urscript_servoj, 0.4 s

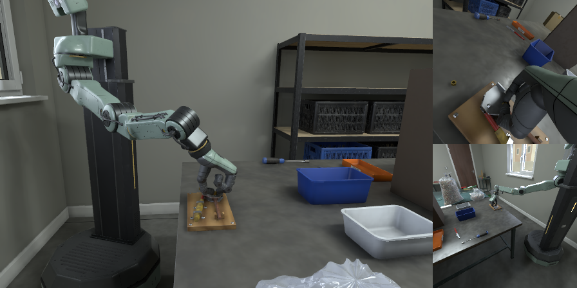R joints -62 66 33 32 -88 -62, 329 705 31, -3 -10 -99, -61 79 -6, 0, tips 22 43 128, 25 68 130, 8 54 76, -13 52 67. Torso joints 415. Base. Camera 1058 903 361, -94 -26 -22, -26 96 1
servoj([-1.0754, 1.1498, 0.5797, 0.5651, -1.5375, -1.0803])
rq_move(255)
set_thumb([0.022, 0.043, 0.128])
set_index([0.025, 0.068, 0.130])
set_middle([0.008, 0.054, 0.076])
set_ring([-0.013, 0.052, 0.067])
set_torso([0.415])
set_base([0.000, 0.000, 0.0000])

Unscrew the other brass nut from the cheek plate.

servoj([-1.0957, 0.9948, 0.9107, 0.4501, -1.5423, -0.7355])
rq_move(247)
set_thumb([0.023, 0.039, 0.128])
set_index([0.025, 0.072, 0.130])
set_base([0.000, 0.000, -0.0001])
